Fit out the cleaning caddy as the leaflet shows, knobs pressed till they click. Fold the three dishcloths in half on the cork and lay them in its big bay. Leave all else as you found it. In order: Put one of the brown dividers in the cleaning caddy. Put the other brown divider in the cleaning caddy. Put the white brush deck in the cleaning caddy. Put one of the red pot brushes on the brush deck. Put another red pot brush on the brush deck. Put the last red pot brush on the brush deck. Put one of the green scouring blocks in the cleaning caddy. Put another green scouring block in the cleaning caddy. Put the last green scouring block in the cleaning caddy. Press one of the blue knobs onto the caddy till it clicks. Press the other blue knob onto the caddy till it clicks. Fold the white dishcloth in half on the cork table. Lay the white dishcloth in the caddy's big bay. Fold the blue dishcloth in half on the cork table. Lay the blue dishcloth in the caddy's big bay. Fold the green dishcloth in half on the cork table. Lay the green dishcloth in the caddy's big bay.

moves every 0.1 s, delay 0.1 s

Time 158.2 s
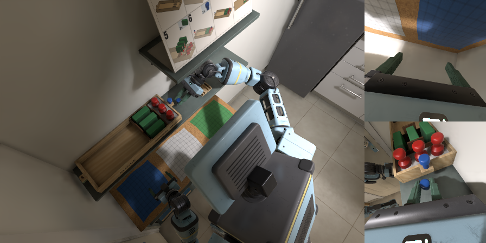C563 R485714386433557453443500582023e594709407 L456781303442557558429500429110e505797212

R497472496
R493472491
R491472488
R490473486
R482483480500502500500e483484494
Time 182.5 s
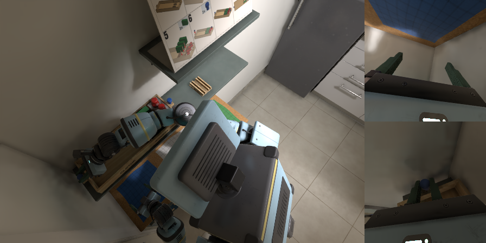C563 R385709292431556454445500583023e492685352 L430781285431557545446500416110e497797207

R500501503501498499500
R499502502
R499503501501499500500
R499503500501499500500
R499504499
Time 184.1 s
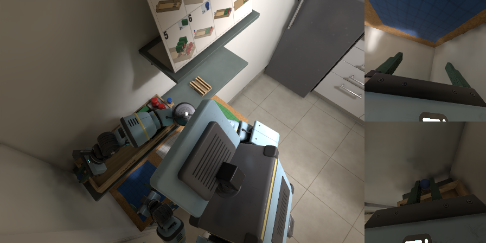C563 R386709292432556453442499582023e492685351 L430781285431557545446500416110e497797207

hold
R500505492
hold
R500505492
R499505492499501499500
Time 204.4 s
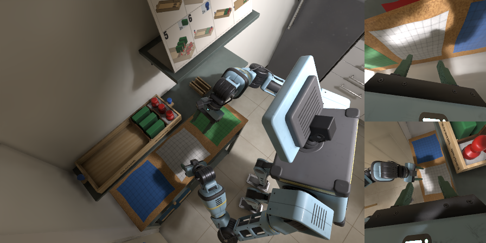C563 R510715349457584466434497575064e581706415 L495783326465583544407475471063e543778242

R508538504508498494500 L489504498488513500500
R507538505508498494500 L488504498488514500500
R507539505508499495500 L488504498488514499500
R508538504508499495500 L488503497488514499500
R508538504507498494500 L488503498488514499500
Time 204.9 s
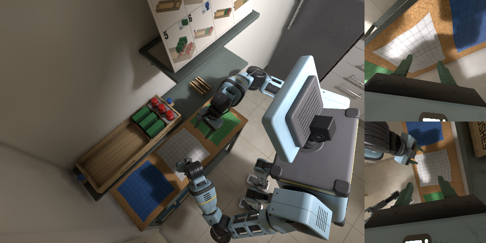C563 R514736351467592478432492573064e581713416 L488785325476592532404474502063e534769246

R505540504506498495500 L489504499488513500500
R500544504505500496500 L491505502489512500500
R498546504504501497500 L492506503489512500500
R497546504503500497500 L493507503489512499500
R498546504503500497500 L493506502489512499500
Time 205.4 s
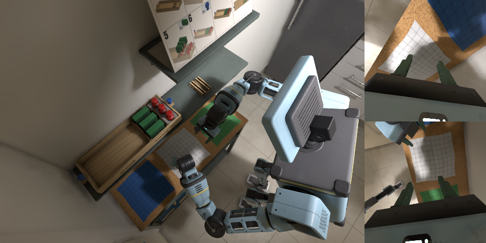C563 R515760353474596486430491571064e581723416 L483788325483597516407478530063e528762253

R498546504503501497500 L492506503489512500500
R498546504503501497500 L492506503489512500500
R497546504503500497500 L492506503490512500500
R494540507501500497500 L492508504490512500500
R490532510499500497500 L492512506491511499500
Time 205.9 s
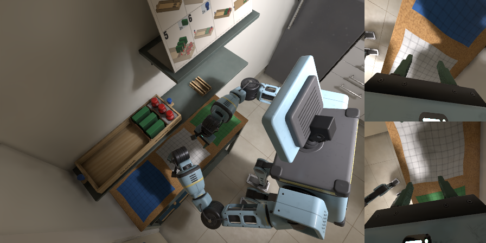C563 R513784356480598491430492571064e580734413 L479792327485599500417488554063e524756262

R488528513498500497500 L492514508491510499500
R488528512497500497500 L492515508491509500500
R488527512497500498500 L492515508492509500500
R489526512497500498500 L492514508492510500500
R493518508 L495509505495507500500
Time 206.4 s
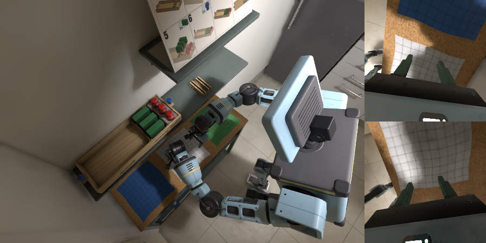C563 R506799362485598486430499571064e581741410 L474800331486598487428499569063e524753273

hold
R499500500 L500500500
R500499500500500500500
hold
hold
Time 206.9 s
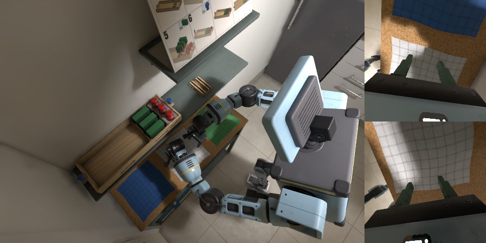C563 R506801363485598486430500571064e580741409 L474800331485598486430500571063e524752275

R500500500
Le501504502
Le505511506
Le509515509
Le510515511
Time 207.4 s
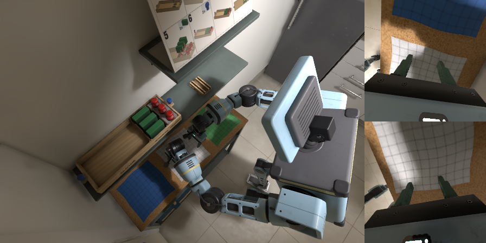C563 R506801363485598486430500571064e580741409 L474800331485598486430500571063e526756276

Le511515512
L500501500499500500500e511514513
L500501500e512512513
Le512511513
L500500499e513510514
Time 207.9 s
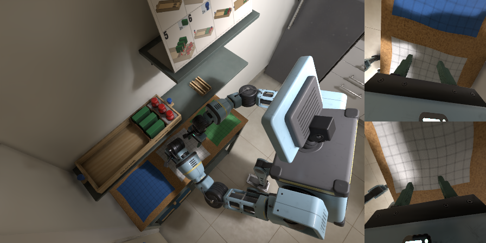C563 R506801363485598486430500571064e580741409 L474800332486598486430500571063e532763283

Le513510515
Le513508515
L500501500
Le504502505
hold
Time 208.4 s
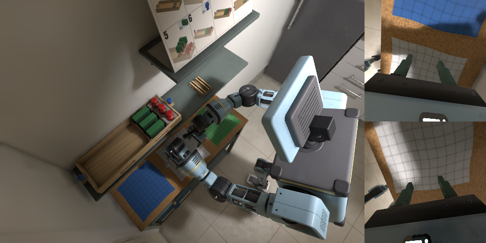C563 R506801363485598486430500571064e580742409 L474800331485598485430500571063e537767289

hold
hold
R497518505 L494518507
R495533509 L489534514500499500500
R497528507 L492527511
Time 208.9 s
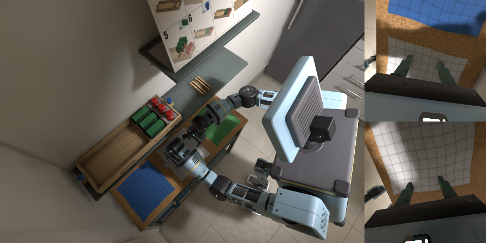C563 R505808365486598486430500571064e581745408 L471808334486598485429501571063e537765292

L497508505
hold
hold
R499500501
R499502501 L499502500
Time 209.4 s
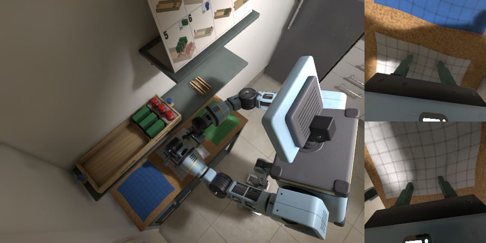C563 R504810366485598486430500571064e581746407 L471810335485598485429500571063e537764293

R500503500 L500503500
R501503499 L500504500
R500503500 L500504500
R500504500 L500503500
R500504500 L500503500
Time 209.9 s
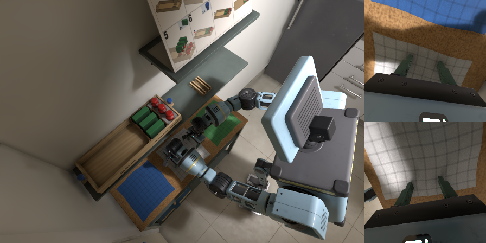C563 R504812366485598486430500571064e581746407 L471812335485598485429500571063e537764293

R500503500 L500504500
R500504500 L500504500
L500505500
hold
L500504500
hold
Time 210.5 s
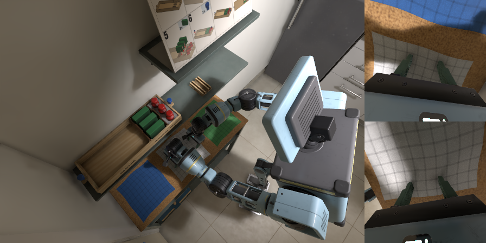C563 R504812366485598485430500571063e581747406 L471812335485598485429500571063e537764293

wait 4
R500504500500500500500
hold
hold
R500503500500500500490 L500504500500500500490
R500504500500500500490 L500504500500500500490
hold
hold
R500503501500500500490 L500504500500500500490
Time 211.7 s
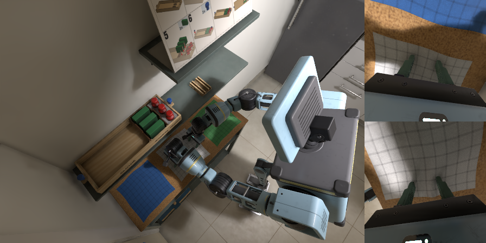C563 R504812366485598485430500571054e581747406 L471812335485598485429500571054e537764293

R500504501500500500490 L500504500500500499490
R500504501500500500503
L500504500500500500503
R500504501500500499490 L500504500500500500494
R500504501500500499490 L500504500500500500490
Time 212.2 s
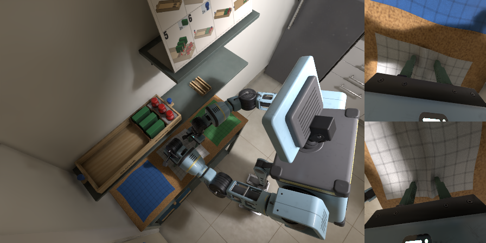C563 R504812366485598485429500571047e581747406 L471812335485598485429500571047e537764294

hold
hold
R500504500500501500492 L500504500500500500492
hold
hold
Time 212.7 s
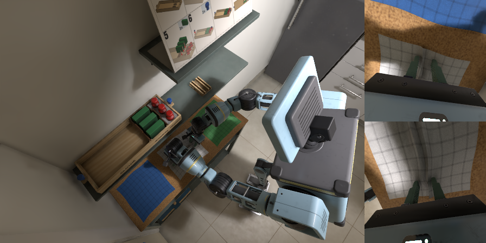C563 R504812366485598485430500571030e581747406 L471812335485598485429500571030e537764293

hold
R501504500500500499490 L500504500500500499490
R501504500500500499490 L500504500500500499490
R500504501501500500503 L500504500500500500503
hold
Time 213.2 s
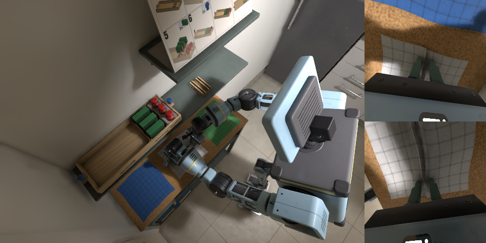C563 R504812366485598485430500571023e581747406 L471812335485598485429500571022e537764294

R501504501500500499490 L500504499500500500490
R501504500500500499490 L500504499500500499490
R500504500500500500490 L500504499500500499490
L499504500500500500500
R500504502500500500493 L499505500500500500493
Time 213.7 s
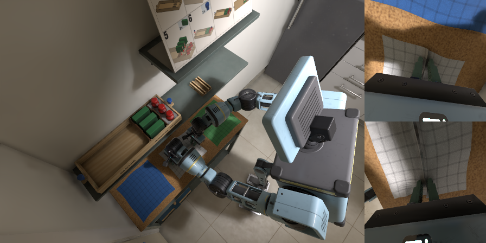C563 R504812365485598485430500571014e581747406 L471812335485598485429500571014e537764293

R500504502500500499493 L499505500500500500493
R500504502500500499503 L499504500
hold
R500504502501501500495
hold
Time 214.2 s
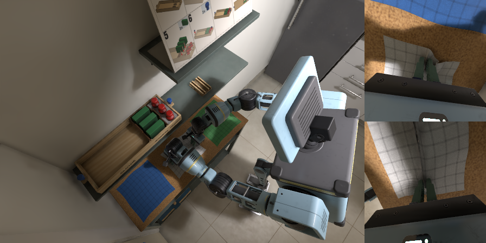C563 R504812365485598485430501571008e581747406 L471812335485598485429500571009e537764293

hold
hold
hold
hold
hold
R500505502
hold
R500504502
hold
hold
hold
hold
hold
hold
hold
hold
hold
R500505502
hold
R500504502
hold
hold
hold
hold
hold
hold
hold
hold
R500505502
hold
R500504502
hold
hold
hold
hold
hold
hold
hold
hold
hold
R500505502
hold
R500504502
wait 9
R500499502501500500500 L500498500
R500494502 L500493500501500501500
R500489502501500501500 L499489499
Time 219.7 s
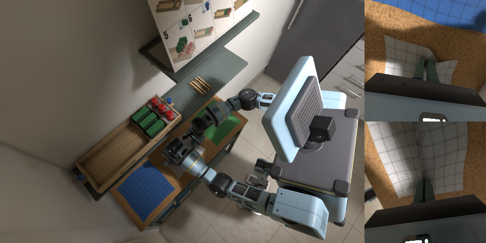C563 R504811366485598486430500571003e581746407 L471811336485598486429500571008e537764293

R500487501502499502500 L500487498502500501500
R500487500 L499487499
R500488500502500501500 L499488499501500502500
R500485501504500503500 L499485499503500504500
R500483501506500505500 L500483499505500506500
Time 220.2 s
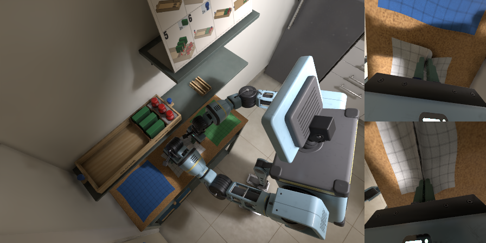C563 R504804366481598490429494571003e581742409 L471803335481598489430494571008e537766291

R500482501507500506500 L500482499506500506500
R500482501507500506500 L500482498507500506500
R500482501506500506500 L500482498507500507500
R500482501507500506500 L500482499507500507500
R500482501507500507500 L500481499506500507500
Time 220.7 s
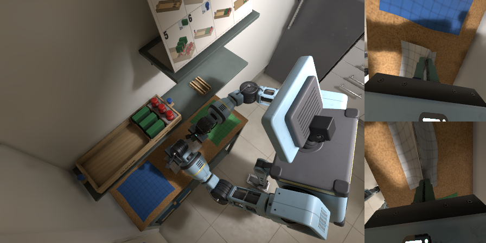C563 R504794366470595501431477569003e581737413 L471793335470595502432477569008e539772285

R499481500507500507500 L500482499506499506500
R499481501507500506500 L500482499507499506500
R500483500506500505500 L500483500506500506495
R500490500503500504500 L500490499
L500497500501500501500
